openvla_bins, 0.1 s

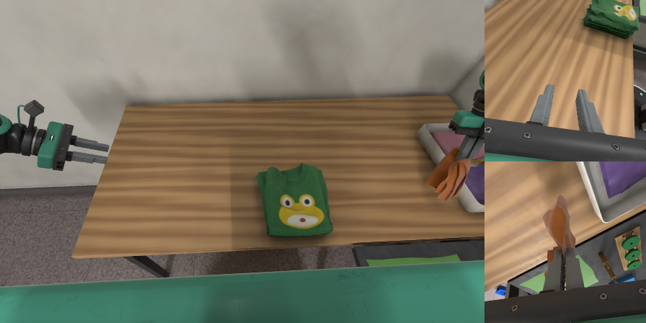R 594 -10 617, 4 85 53, 96 12 -27, 3. L -367 -21 607, 80 18 57, 23 79 -57, 30. Base. Head -3 54. Camera 1422, 0 -58 -81

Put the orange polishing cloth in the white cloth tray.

136 130 131 127 129 129 0 128 128 128 128 128 128 71 128 128 128 128 128
